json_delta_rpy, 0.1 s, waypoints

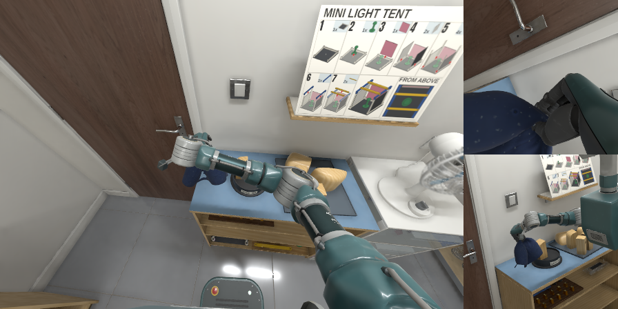R 563 132 225, 28 -32 -91, 91 38 15, 0, tips 17 35 122, 22 49 125, 5 44 124, -12 49 119, -28 87 110. Base. Camera 133 2 707, 66 3 -75, 4 -100 0

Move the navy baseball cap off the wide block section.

{"arm": {"position": {"x": -6.8, "y": -5.5, "z": -33.4}, "rotation": {"roll": 0.4, "pitch": 0.1, "yaw": 0.0}, "thumb": {"thumb_x": 2.8, "thumb_y": 31.9, "thumb_z": -16.1}, "index": {"index_x": -4.0, "index_y": -23.7, "index_z": -12.7}, "middle": {"middle_x": 0.9, "middle_y": -8.3, "middle_z": -5.6}, "ring": {"ring_x": 0.0, "ring_y": -0.2, "ring_z": -0.1}, "little": {"little_x": 0.2, "little_y": 1.1, "little_z": 0.0}}, "base": {"forward": -0.1, "left": 0.1, "turn_left": 0.0}}
